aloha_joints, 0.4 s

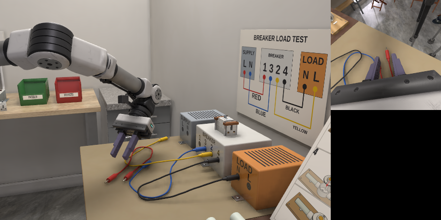R joints 57 101 -122 81 -79 112 172, 620 -294 63, -71 -33 -62, -42 91 0, 30. Torso joints 634. Camera 213 -1001 401, 61 75 -25, 78 -63 -1
[0.987, 1.766, -2.127, 1.417, -1.375, 1.961, 3.006, 0.27, 0.634]

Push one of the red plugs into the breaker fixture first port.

[0.991, 1.803, -2.209, 1.462, -1.335, 1.879, 3.008, 0.27, 0.632]
